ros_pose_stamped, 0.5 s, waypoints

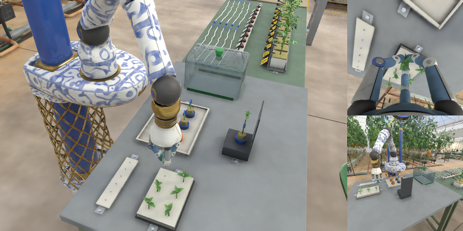R 476 -246 74, 0 0 -100, 100 9 0, 1, tips 0 -10 145, 8 4 144, -7 4 145. Base. Camera 726 -745 719, -32 69 -65, 90 43 3
pose: {position: {x: 0.4759, y: -0.2464, z: 0.0738}, orientation: {x: 0.675, y: 0.738, z: -0.003, w: 0.000}}
gripper: {position: 0.0012}
thumb: {thumb_x: 0.0000, thumb_y: -0.0096, thumb_z: 0.1447}
index: {index_x: 0.0075, index_y: 0.0040, index_z: 0.1443}
middle: {middle_x: -0.0067, middle_y: 0.0038, middle_z: 0.1446}
base: {forward: 0.0000, left: 0.0000, turn_left: 0.000}

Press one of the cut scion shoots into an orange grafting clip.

pose: {position: {x: 0.4322, y: -0.1363, z: 0.1045}, orientation: {x: 0.675, y: 0.738, z: -0.003, w: -0.002}}
gripper: {position: 0.0000}
thumb: {thumb_x: 0.0000, thumb_y: -0.0084, thumb_z: 0.1444}
index: {index_x: 0.0044, index_y: 0.0022, index_z: 0.1435}
middle: {middle_x: -0.0037, middle_y: 0.0025, middle_z: 0.1431}
base: {forward: 0.0001, left: 0.0001, turn_left: 0.000}
